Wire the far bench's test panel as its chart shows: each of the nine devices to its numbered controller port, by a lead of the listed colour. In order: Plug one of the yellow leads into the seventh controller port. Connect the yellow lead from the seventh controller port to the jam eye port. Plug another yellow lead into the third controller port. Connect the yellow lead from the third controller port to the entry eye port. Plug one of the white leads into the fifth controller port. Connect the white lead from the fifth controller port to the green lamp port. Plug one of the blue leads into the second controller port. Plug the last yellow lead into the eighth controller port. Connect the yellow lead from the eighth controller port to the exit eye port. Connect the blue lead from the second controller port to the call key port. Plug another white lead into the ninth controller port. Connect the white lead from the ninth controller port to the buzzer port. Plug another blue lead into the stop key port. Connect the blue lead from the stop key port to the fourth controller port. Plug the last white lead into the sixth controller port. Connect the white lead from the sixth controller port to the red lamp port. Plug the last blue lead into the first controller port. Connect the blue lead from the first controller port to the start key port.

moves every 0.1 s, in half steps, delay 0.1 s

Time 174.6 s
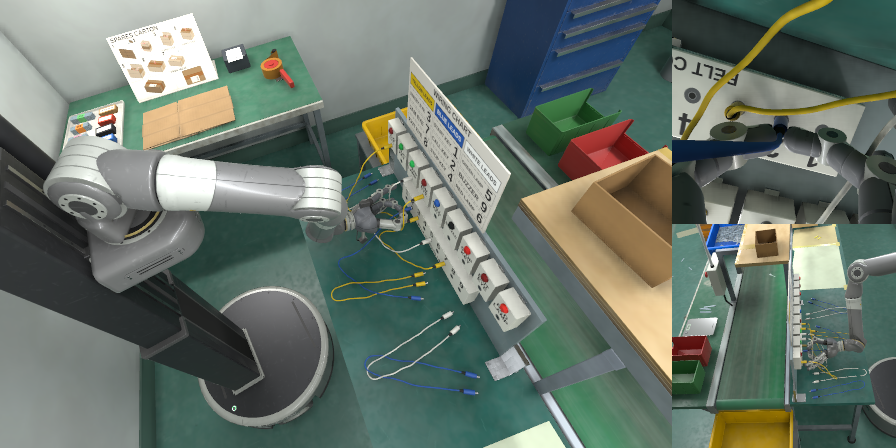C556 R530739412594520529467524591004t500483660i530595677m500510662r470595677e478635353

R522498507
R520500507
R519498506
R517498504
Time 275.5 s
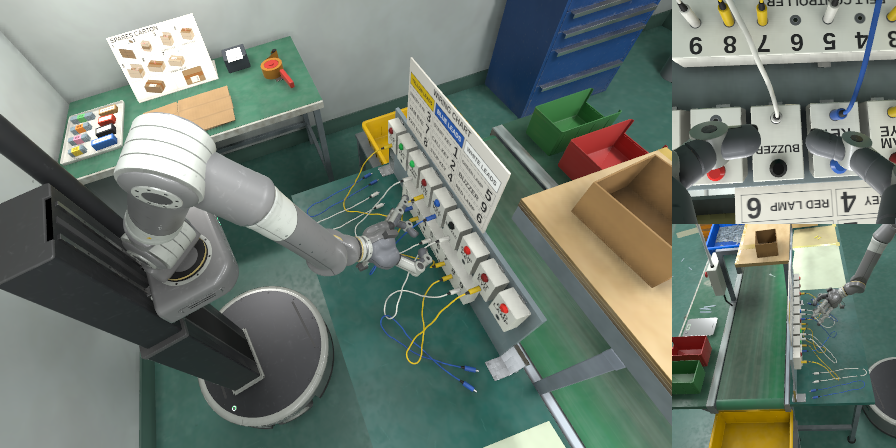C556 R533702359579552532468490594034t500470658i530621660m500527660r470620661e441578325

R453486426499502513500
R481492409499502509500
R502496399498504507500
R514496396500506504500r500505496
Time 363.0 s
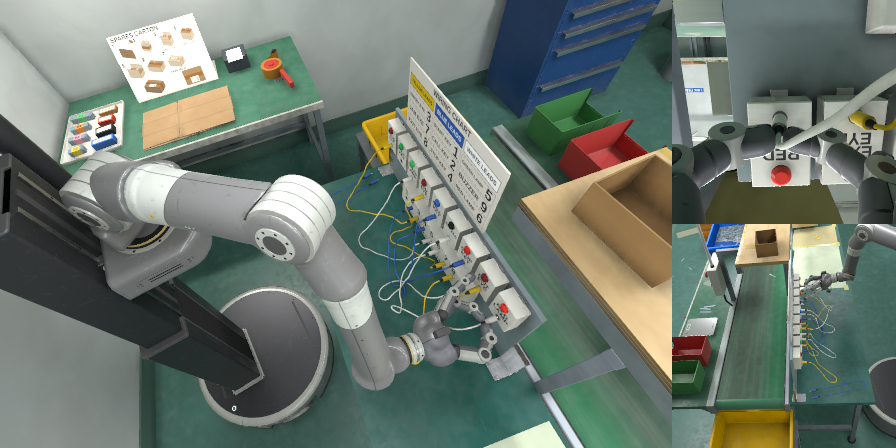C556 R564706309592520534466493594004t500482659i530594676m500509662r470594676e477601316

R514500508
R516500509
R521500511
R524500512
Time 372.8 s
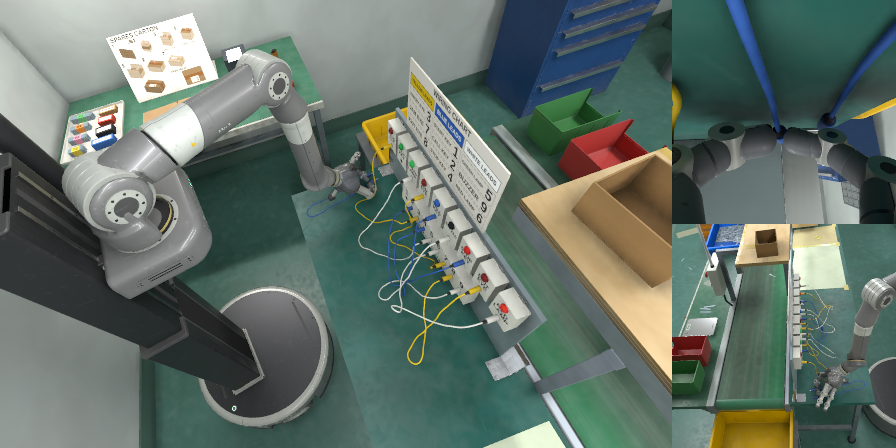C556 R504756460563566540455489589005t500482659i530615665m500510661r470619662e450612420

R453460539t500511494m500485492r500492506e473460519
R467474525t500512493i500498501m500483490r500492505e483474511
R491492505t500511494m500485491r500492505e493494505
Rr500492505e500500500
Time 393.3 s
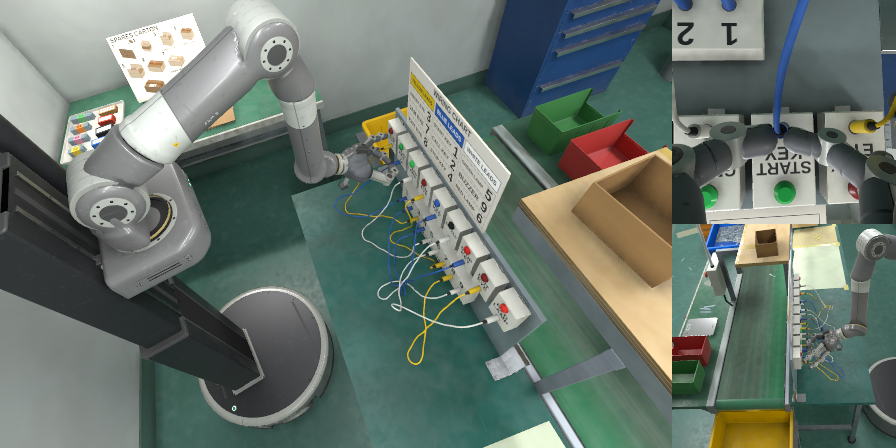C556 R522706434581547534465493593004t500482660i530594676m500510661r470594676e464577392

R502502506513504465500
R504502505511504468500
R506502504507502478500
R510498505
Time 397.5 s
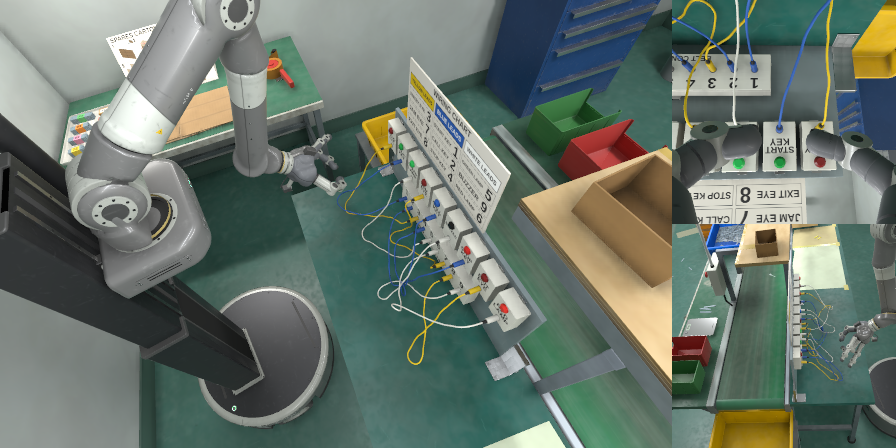C556 R482698421572564528468495595034t500470658i530625657m500528660r470625657e453558392

hold
hold
hold
hold
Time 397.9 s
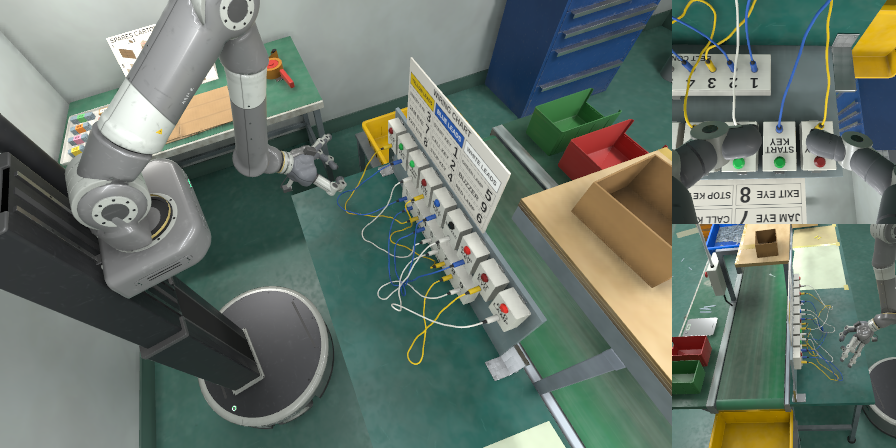C556 R482698421572564528468495595034t500470658i530625657m500528660r470625657e453558392

hold
hold
hold
hold
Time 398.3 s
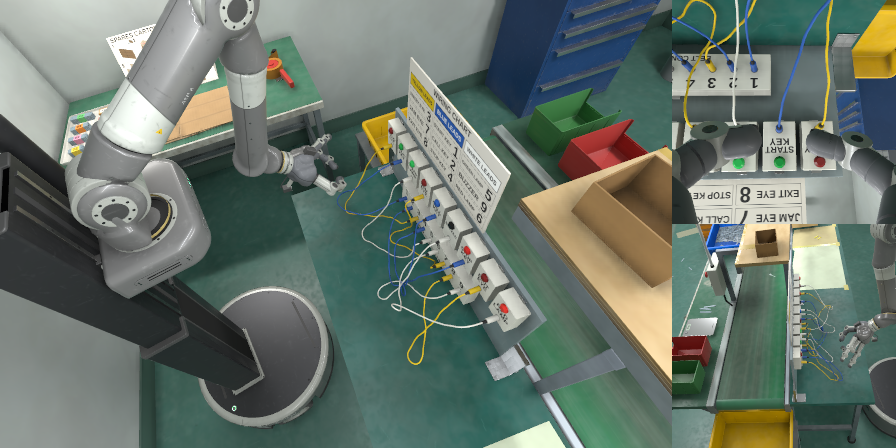C556 R482698421572564528468495595034t500470658i530625657m500528660r470625657e453558392

done
